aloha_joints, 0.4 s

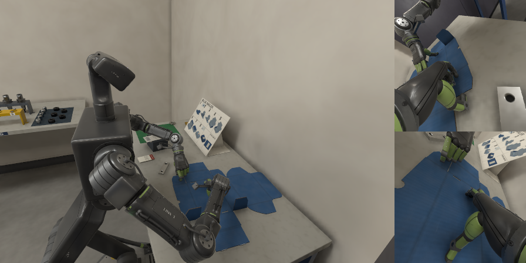R joints 46 30 -65 94 70 -57 -29, 435 -21 796, 1 1 -100, 18 98 1, 96, tips 15 -37 106, 21 130 107, 4 134 106, -13 130 105, -31 124 85. L joints 22 58 -47 112 91 -57 -60, 326 167 800, 0 -11 -99, 1 99 -11, 30, tips 16 -16 107, 16 -78 107, 6 -44 74, -10 -40 66, -22 -39 60. Torso joints 429. Base. Camera 96 -727 1569, 30 84 -45, 95 -31 5
[0.380, 1.005, -0.816, 1.961, 1.586, -0.999, -1.044, 0.31, 0.016, -0.016, 0.107, 0.016, -0.078, 0.107, 0.006, -0.044, 0.074, -0.010, -0.040, 0.066, -0.022, -0.039, 0.060, 0.799, 0.515, -1.142, 1.634, 1.217, -1.002, -0.509, 1.00, 0.015, -0.037, 0.106, 0.021, 0.130, 0.107, 0.004, 0.134, 0.106, -0.013, 0.130, 0.105, -0.031, 0.124, 0.085, 0.429, 0.000, 0.000, 0.000]

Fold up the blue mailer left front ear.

[0.385, 0.987, -0.823, 1.962, 1.571, -0.999, -1.027, 0.31, 0.015, -0.016, 0.106, 0.015, -0.078, 0.108, 0.006, -0.044, 0.075, -0.010, -0.040, 0.066, -0.021, -0.039, 0.060, 0.800, 0.498, -1.164, 1.602, 1.200, -1.022, -0.502, 1.00, 0.014, -0.034, 0.108, 0.021, 0.129, 0.107, 0.002, 0.122, 0.115, -0.013, 0.131, 0.105, -0.031, 0.125, 0.083, 0.429, 0.000, 0.000, 0.000]
